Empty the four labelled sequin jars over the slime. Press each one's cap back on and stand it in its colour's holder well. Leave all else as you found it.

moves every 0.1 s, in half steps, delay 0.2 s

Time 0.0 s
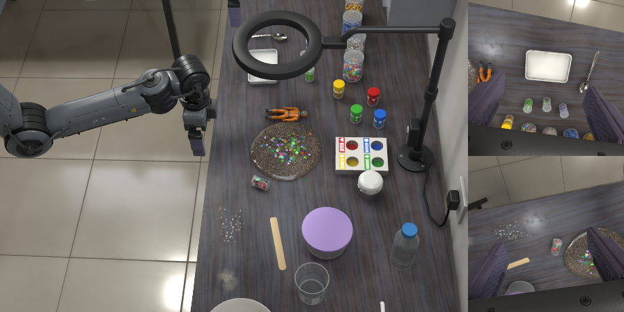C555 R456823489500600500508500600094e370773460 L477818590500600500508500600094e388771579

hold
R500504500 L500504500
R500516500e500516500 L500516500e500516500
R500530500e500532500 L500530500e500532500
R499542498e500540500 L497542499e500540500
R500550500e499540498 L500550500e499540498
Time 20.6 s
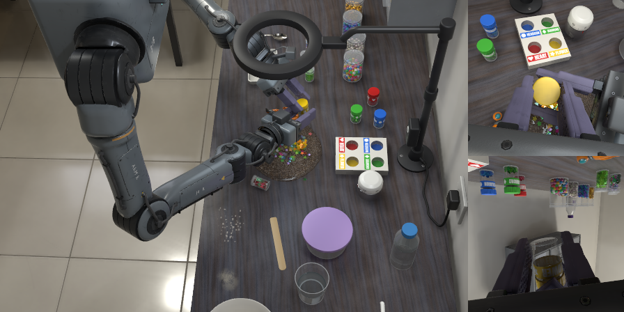C555 R521848527565523572424517563044e428803425 L518840524562571465451500413031e428792613

R497500495 L504500500
R479500473 L522502504
R457498446 L544504502501498502500
R444490428 L560512482503494505500
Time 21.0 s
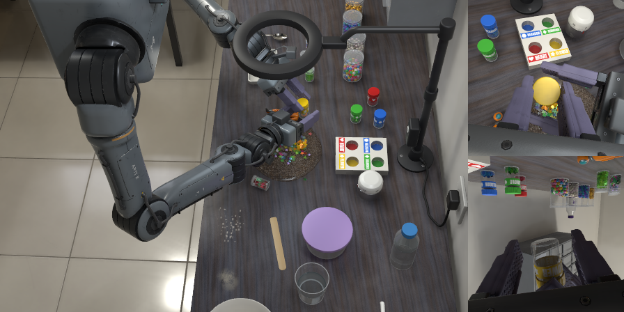C555 R520848526565523572424517563059e428803425 L519840524562571465451500413031e428792613

R438478422e453466421 L570520461504490507500
R444472428 L568528446503486510500e575530428
R456474442 L562532438504484512500e584520428
R476484472 L558532440506484511500e587512429
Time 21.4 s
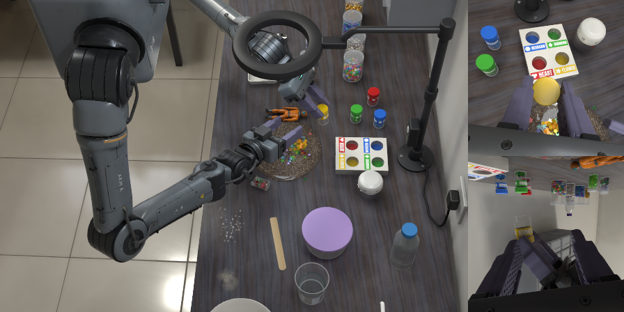C555 R508845510565523572424517563059e418798410 L533844519561574470456500410031e437797605

L557532440506484511500e577506423
R501500502 L551536448503486510500
L540542456502488508500
L522548473
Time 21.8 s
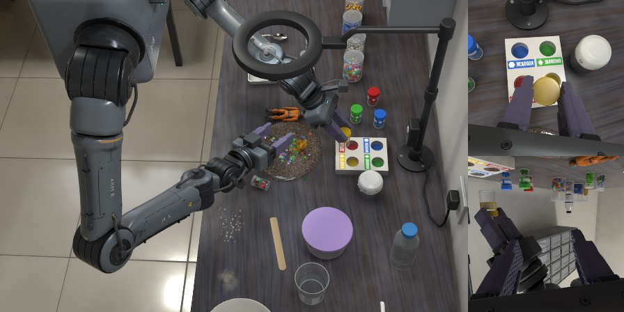C555 R503842505565523572424517563059e413793402 L545851507558579480466500406031e456800588

L508542489501498502500
L500526500
hold
hold
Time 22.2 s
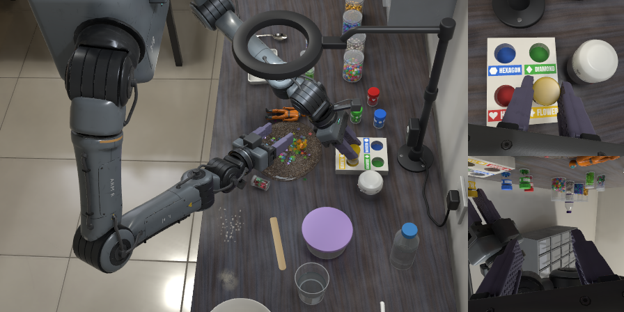C555 R503842505565523572424517563059e413793402 L551861500555582484472500404031e462800577

hold
L501510502
L501520502
L500522500
L499518498500500500510
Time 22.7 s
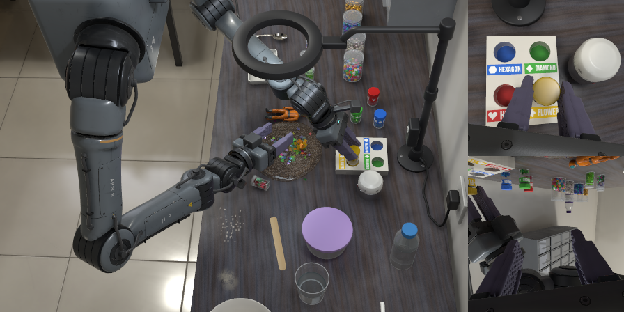C555 R503842505565523572424517563059e413793402 L551862501555582484472500404031e462800577

L500512500500500500507
hold
L500500500
hold
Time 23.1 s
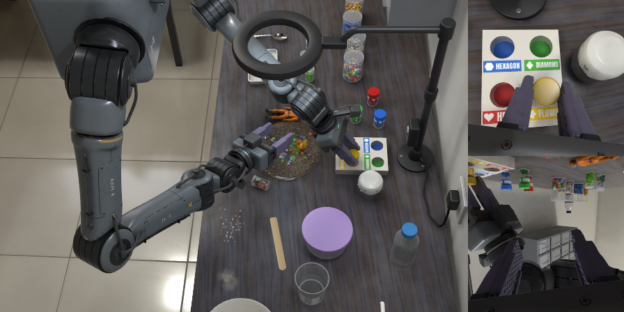C555 R503842505565523572424517563059e413793402 L551866500555582484472500404031e462800576

hold
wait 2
L501474502e493502504
L502452508500500500517
L506460542500504500500
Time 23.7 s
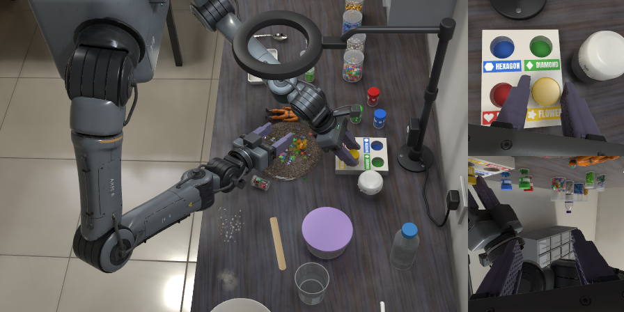C555 R503842505565523572424517563059e413793402 L551866501555582484472500404038e462800576

L513482579500508500500
L515496601500510500500e467500556
L516502602500510500500e468498551
L514502599500510500500e476494549
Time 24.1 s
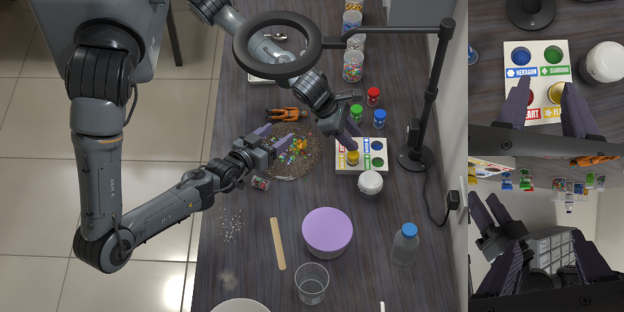C555 R503842504565523572424517563059e413793402 L552858509555582482469500405039e459800583

L515502596500510500500e483490545
L514502581501508502500e492490536
L509502559501506502500e498492526
L504502529498504501500
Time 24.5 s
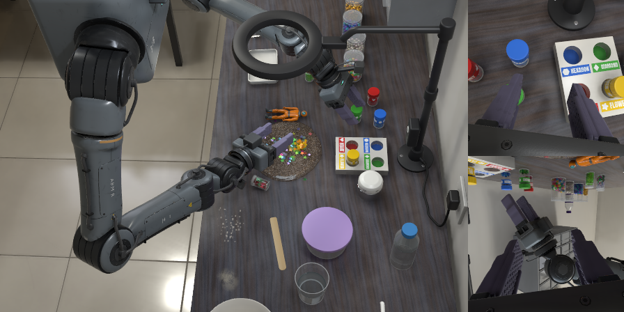C555 R503842504565523572424517563059e413793402 L555858529554582478462500407055e453799594

hold
hold
hold
L502516499
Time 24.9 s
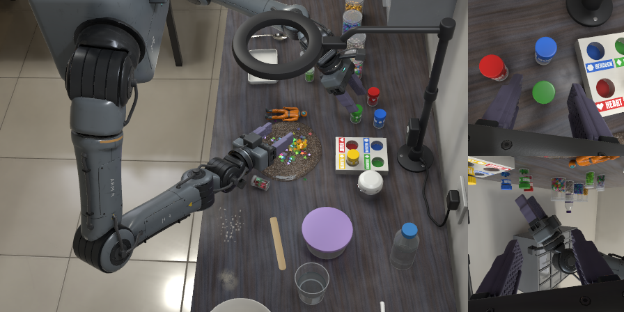C555 R503842505565523572424517563059e413793402 L557859540552582476458500409055e453798598

L502536499
L500542500
L500536500
L500520500
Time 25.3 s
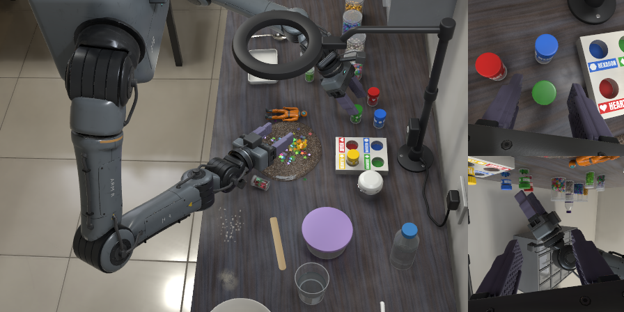C555 R503842505565523572424517563059e413793402 L557863540552582476459499409055e453798597

L500506500
hold
L500500500502500499460
L500500500502500499460
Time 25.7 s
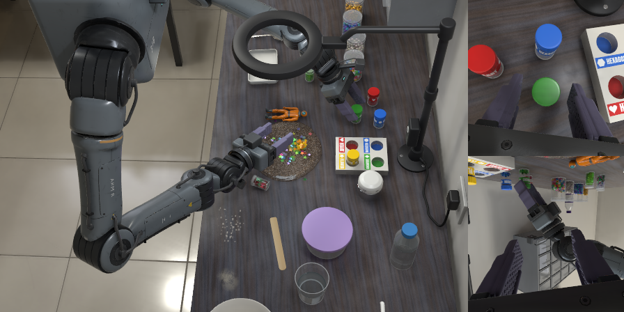C555 R503842505565523572424517563059e413793402 L557868540552582476459499409055e454798597

L500500500500500500460
hold
hold
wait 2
L500500500500500500460
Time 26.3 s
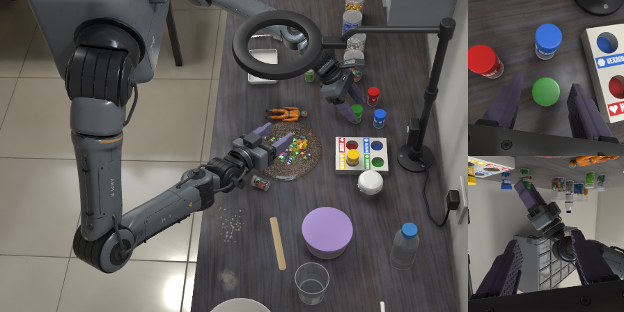C555 R503842505565523572424517563059e413793402 L557868540552582476459500409055e454798597

L500500500500500500463
hold
hold
hold
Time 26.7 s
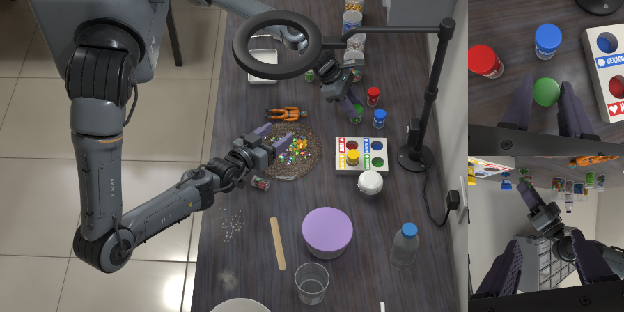C555 R503842505565523572424517563059e413793402 L557868540552582476459500409031e454798597

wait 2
L500472500
L497442499e490500507
L487422498499500498500e481500510
R502500504 L472416490498502496500e471498518
R513508516 L442434481496506493500e452496530
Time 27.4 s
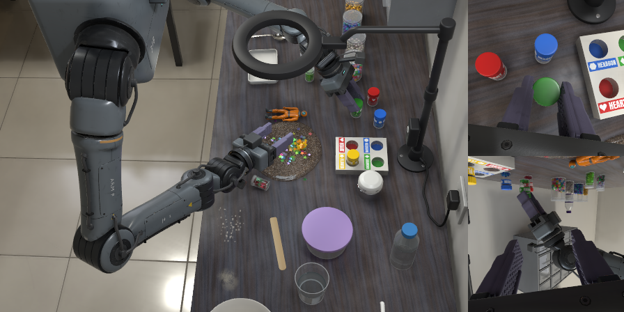C555 R503842505565523572424517563059e413793402 L556859540552582476459500409031e453798598

R527516533 L417456472493508488500e431492541
R539524552 L406468468492508486500e424486545
R549528562 L405474467492508486500e427482541
R553520562 L413480465493506488500e436484529
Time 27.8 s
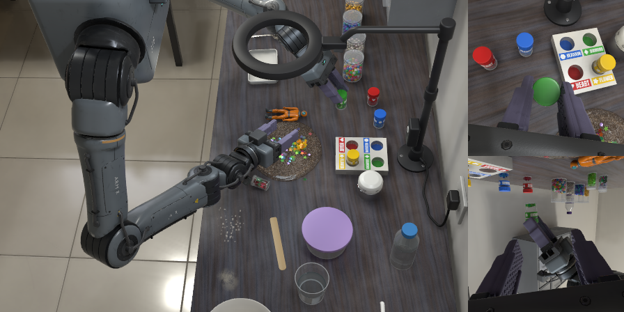C555 R507845510565523572424517563059e416795406 L542846535557577471455500411031e442797604

R548510556 L422484464495504491500e448488517
R538504546 L437492466
R529500537 L455498472e485496501
R517500520 L477500483e497496504
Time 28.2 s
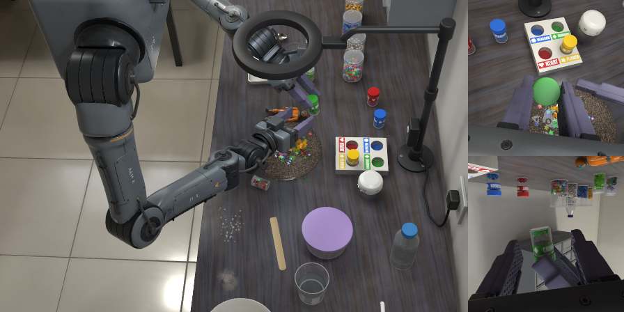C555 R518848523565523572424517563059e425801420 L523841527561571466451500413031e428794611

L493500495e501498502
Le501500502
R497500499500500500460
R500500500500500500460
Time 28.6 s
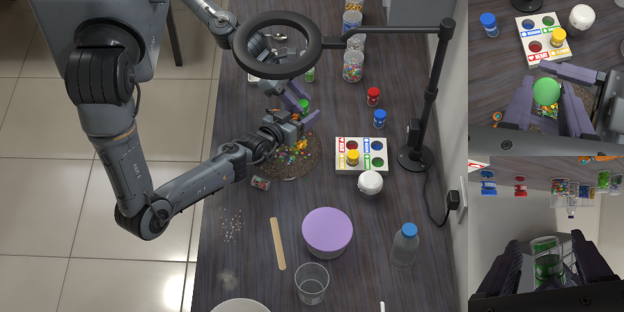C555 R521848527565523572424517563059e429802425 L519841524561571466451500413031e426793611

R500498500500500500460
hold
hold
R500502500500500500460
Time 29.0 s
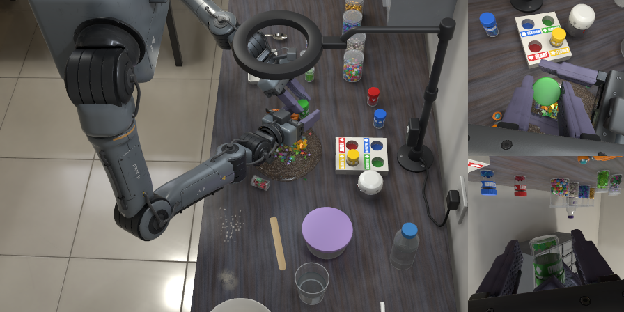C555 R521848527565523572424517563056e429802425 L519841524561571466451500413031e426793611

R500502500500500500466
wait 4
R500500500
hold
hold
L500490500
R502502499 L498480501
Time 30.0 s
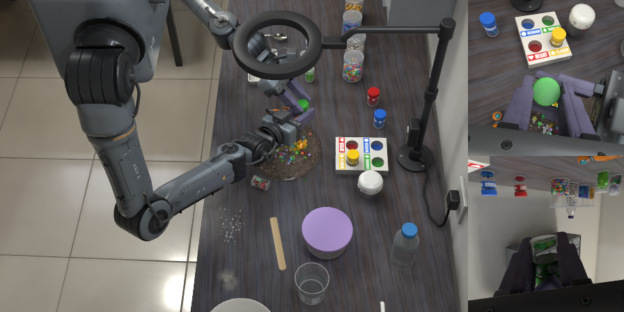C555 R521848527565523572424517563028e429802425 L519841524561571466451500413031e426793611

R501508497 L496470502
R500506500 L495470503
R501504502 L495474503
R501502502498498496500 L495474503
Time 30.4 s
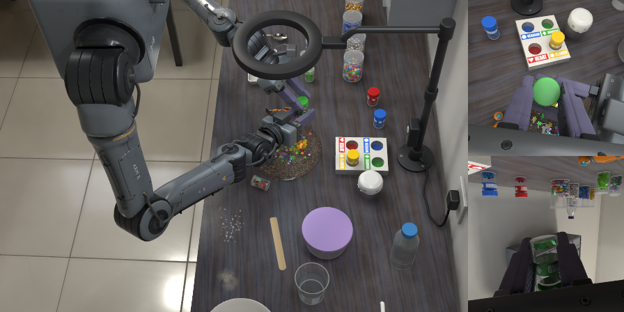C555 R521849527565523572424517563028e429802425 L518837524561571466451500413031e426792612

R501502502486494482500 L501478506
R500504504471490466500 L507484512
R499504507456484451500 L509486513
R498504510443480440500 L507488512
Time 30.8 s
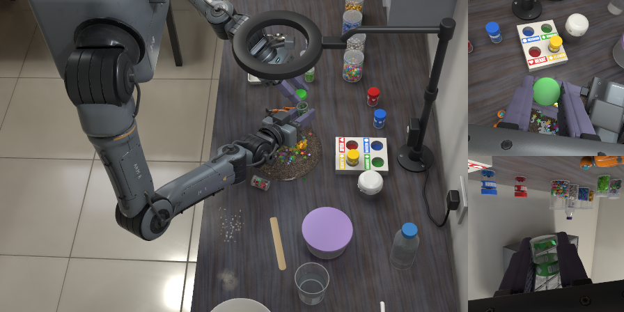C555 R521850527565523573424525560028e430802425 L518832525561571466451500413031e427791614

R499508512439480433500 L506494506
R500512516438480431500
R499516519439480433500 L501500502
R499520519439478433500
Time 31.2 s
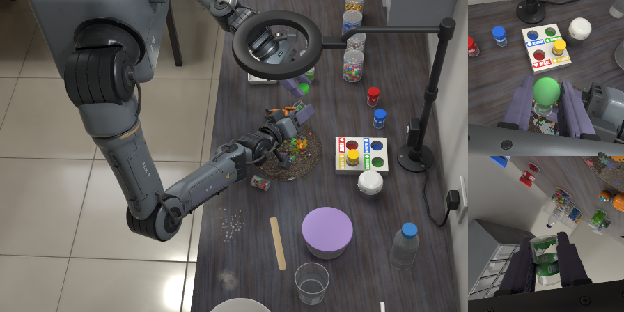C555 R521851529565523573436568535028e437801423 L519829528561571466451500413031e428790616

R498520517438478431500
R498518513439480433500
R493514504447482442500
R489508492456484451500
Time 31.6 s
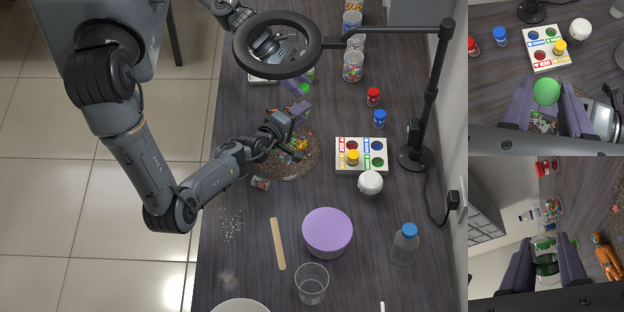C555 R521855533565523573480597487028e445800425 L519829528561571466451500413031e428790616

R486506482460486455500
R483504482462488459500
R483502482462488459500
R483502480461486457500
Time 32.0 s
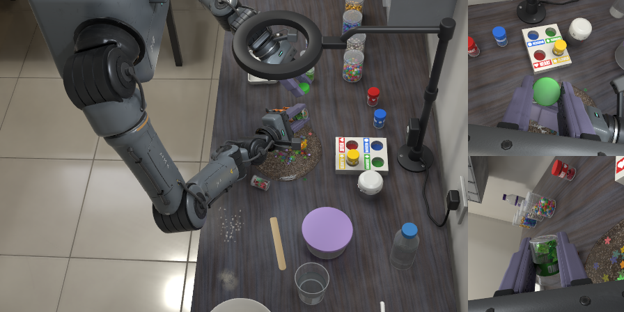C555 R519857532565523573525584451028e450798424 L519829528561571466451500413031e428790616

R483502480463486456500
R483502482465488460500
R487502484471490468500e516490487
R492502489479492477500
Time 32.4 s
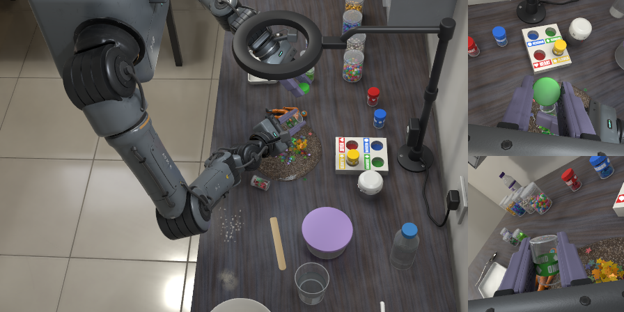C555 R515858527565523572557549434028e452796420 L519829528561571466451500413031e428790616

R495500496489496488500
R499500498499500498500
R501498502516506517500
R505496502533510537500
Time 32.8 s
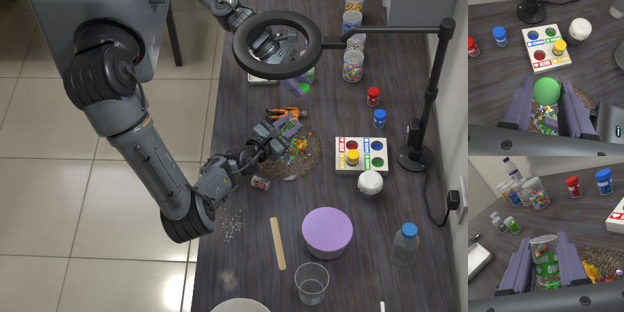C555 R513858525565523572568526431028e454795418 L519829528561571466451500413031e428790616

R510492502549516553500
R510492502557520565500
R510490502562522569500
R511488503563522571500
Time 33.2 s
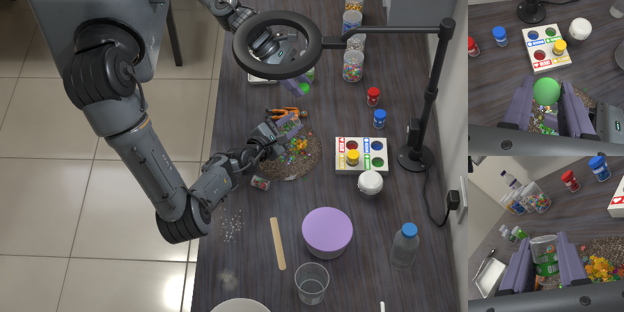C555 R514857525565522573552557436028e451796418 L519829528561571466451500413031e428790616

R511486503564522573500
R513484502565522572500 L499500498499500498500
R513480502564522570500 L498504496497500495500
R511480503563522571500 L495510496495500491500
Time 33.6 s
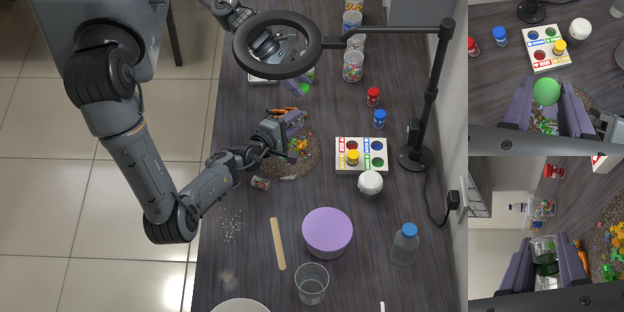C555 R516855526565523572500595470028e444798417 L519829528561571466451500413031e428790616

R511482503563522571500e476508506 L494514494493500488500
R511486503564522570500e478508509 L494518492492500484500
R510490502565522572500 L493518490491500482500
R507492501562522569500 L491518491491500482500e469500489
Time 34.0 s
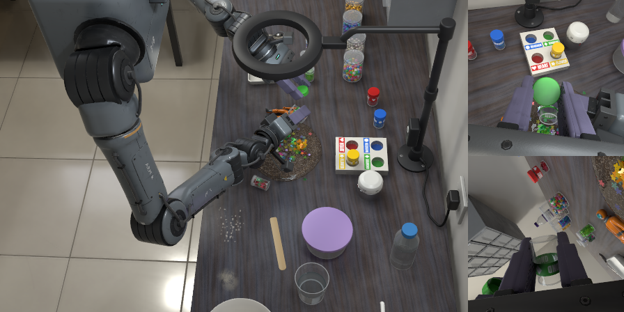C555 R519850526565523572448583521028e438800419 L518831527565566463451500413031e425790617

R507494501551518557500 L494514492492500486500e476502490
R505498502538512541500 L495508496494500492500e486502494
R504498500520506521500 L499504498e495500498
R503498501506502506500
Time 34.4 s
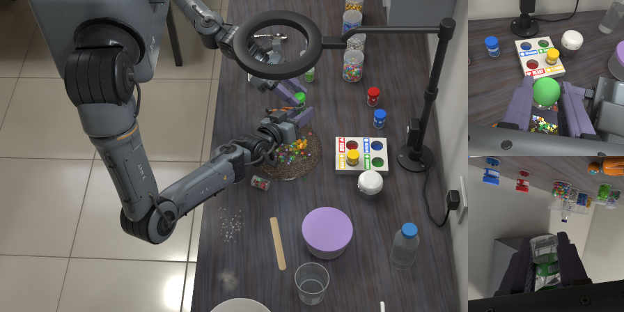C555 R521849527565523572425530558028e432802422 L517835525573555459451500413031e419790615

R500500500
hold
hold
hold
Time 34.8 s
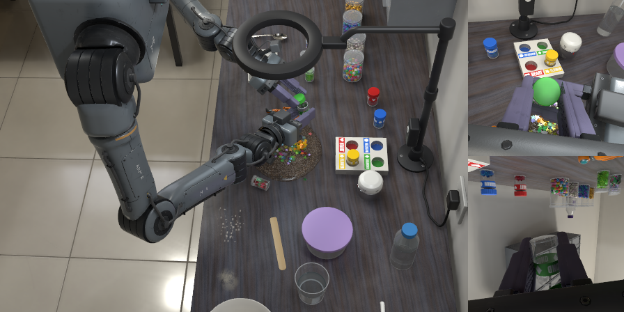C555 R521848527565523572424517563028e431802423 L517836525574553458451500413031e418790615

hold
hold
hold
hold
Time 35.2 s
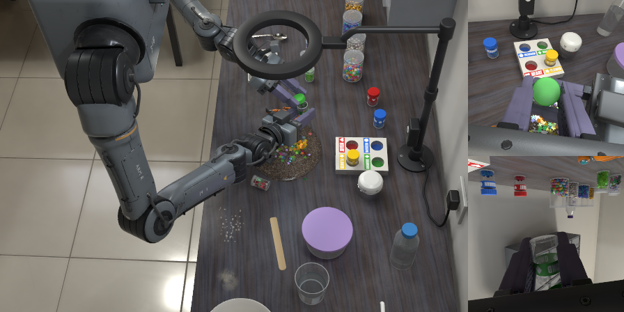C555 R521848527565523572424517563028e431802423 L517836525574553458451500413031e418790615

hold
hold
hold
hold
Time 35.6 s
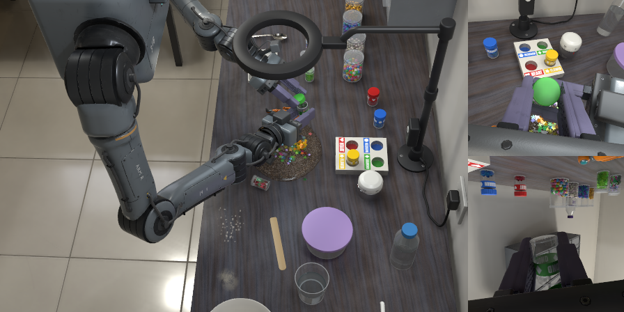C555 R521848527565523572424518563028e431802423 L517836525574553458451500413031e418790615

hold
hold
hold
hold
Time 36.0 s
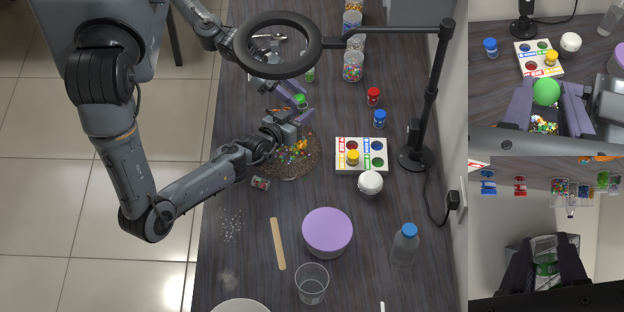C555 R521848527565523572424518563028e431802423 L517836525574553458451500413031e418790615

hold
hold
hold
hold
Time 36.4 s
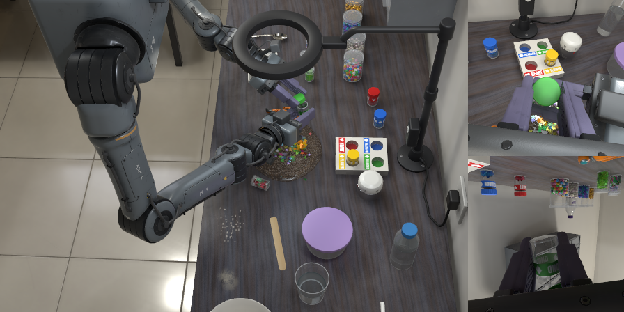C555 R521848527565523572424518563028e431802423 L517836525574553458451500413031e418790615

hold
hold
hold
hold
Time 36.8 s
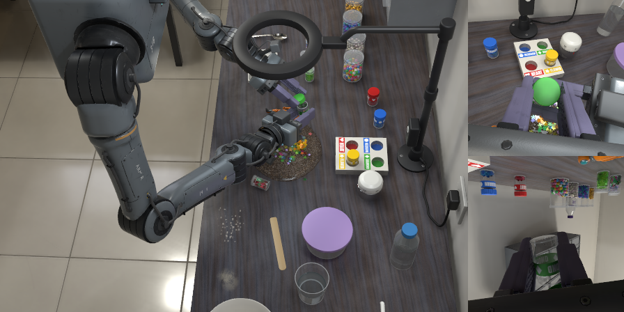C555 R521848527565523572424518563028e431802423 L517836525574553458451500413031e418790615

hold
hold
hold
hold
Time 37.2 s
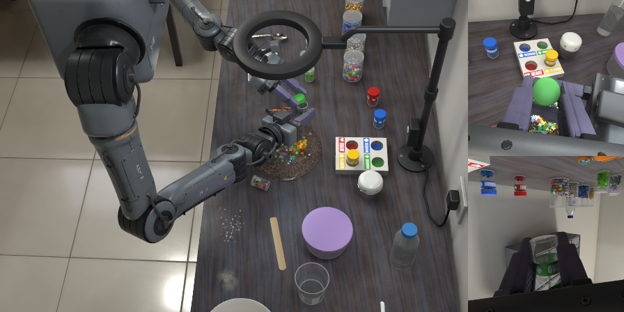C555 R521848527565523572424518563028e431802423 L517836525574553458451500413031e418790615

hold
hold
hold
hold
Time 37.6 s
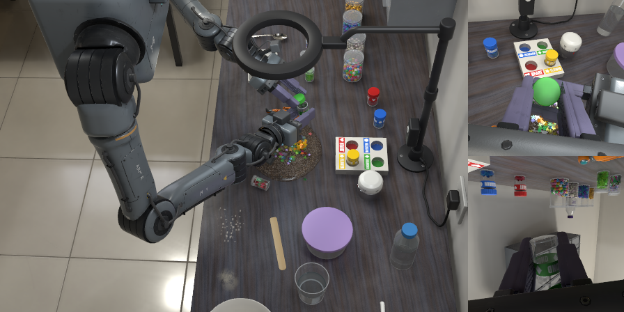C555 R521848527565523572424518563028e431802423 L517836525574553458451500413031e418790615

hold
hold
hold
hold
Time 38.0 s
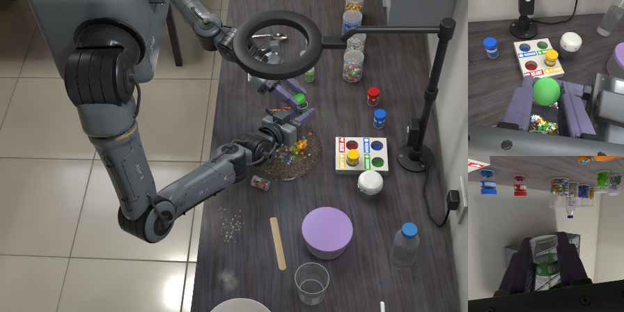C555 R521848527565523572424518563028e431802423 L517836525574553458451500413031e418790615

hold
hold
hold
hold
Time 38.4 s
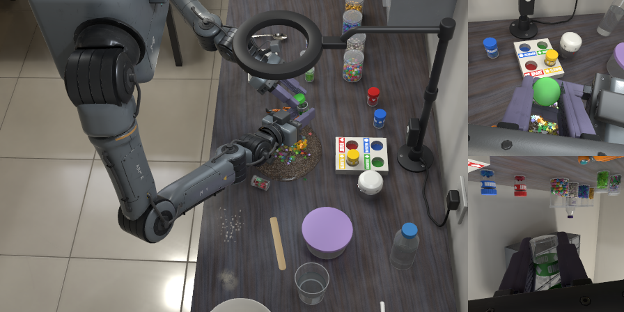C555 R521848527565523572424518563028e431802423 L517836525574553458451500413031e418790615

hold
hold
hold
hold
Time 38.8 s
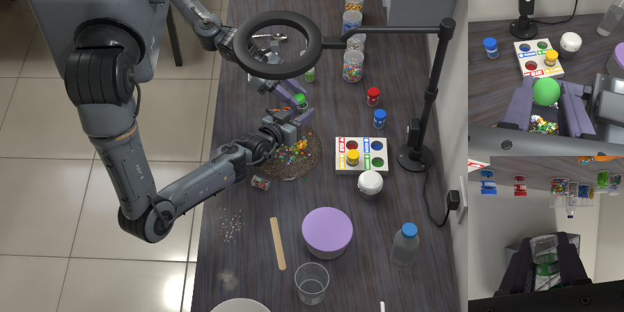C555 R521848527565523572424518563028e431802423 L517836525574553458451500413031e418790615

hold
hold
hold
L503508501502500499500
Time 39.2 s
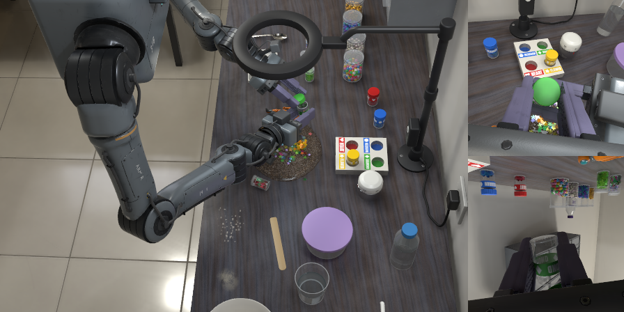C555 R521848527565523572424518563028e431802423 L517836525574553458451500413031e418790615

L504518500
L504518500
L504512498
L505508497
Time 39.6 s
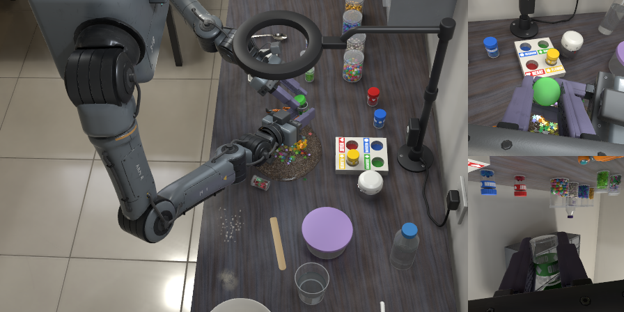C555 R521848527565523572424518563028e431802423 L517838525574553459451501413031e419790614

L509504495
L509500495502500504500
L507500496504500507500
L505502497508500514500
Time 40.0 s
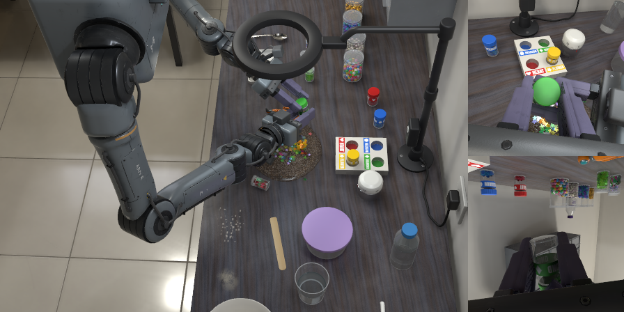C555 R521848527565523572424518563028e431802423 L518840524574553459451501413031e420791613

L504504498510500519500
L502504499511500521500
L500506500510500519500e530504497
L500504500506500511500
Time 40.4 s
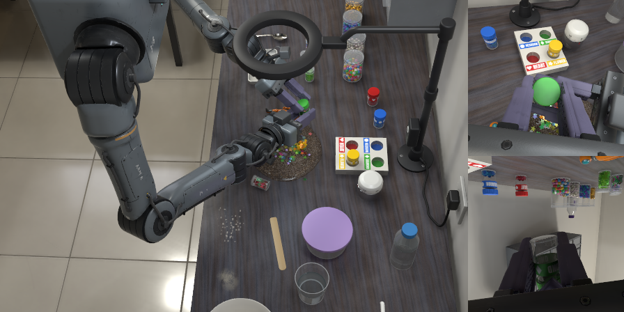C555 R522848526566523572424517563028e431802423 L519840524568563462451500413031e423793612

hold
hold
hold
hold
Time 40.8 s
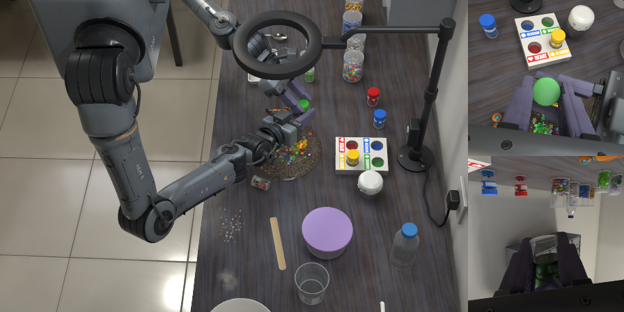C555 R522848527565523572424517563028e431802423 L519841524562571466451500413031e427793611

hold
hold
hold
L502502499
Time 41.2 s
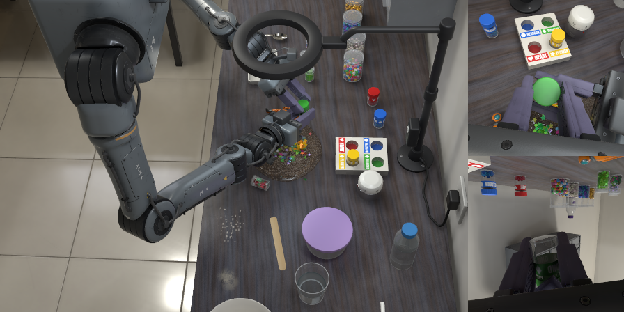C555 R521848527565523572424517563028e431802423 L519841524562571466451500413031e427793612

R498494501 L502510499
R496488502 L502520499
R496482505 L503524501
R497478506 L504526503
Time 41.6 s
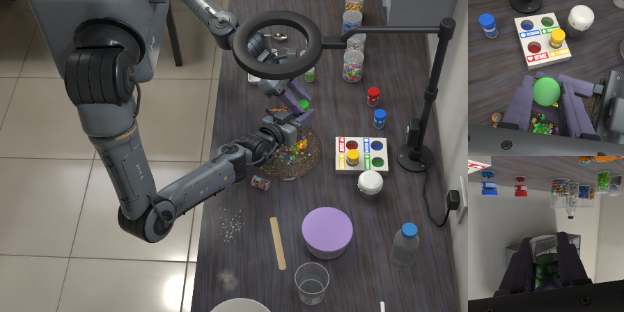C555 R521849526565524572424517563028e431802423 L519841524562570465451500413031e427793611

R498480508 L502518504
R498486508 L500510504
R498492505 L499500503
R499496503 L499490503504500503500
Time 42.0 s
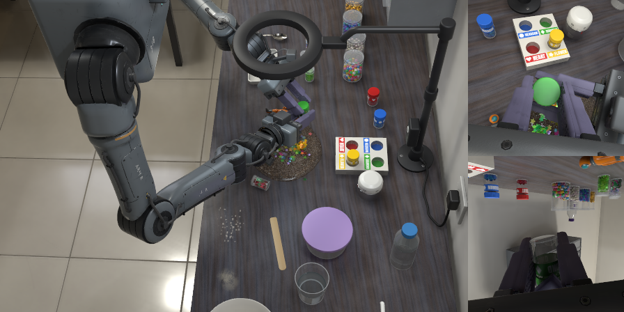C555 R521849526565525572424518563028e431802423 L519842523562570464451499413031e427793612

R501500502 L500490500
hold
R501506497
hold
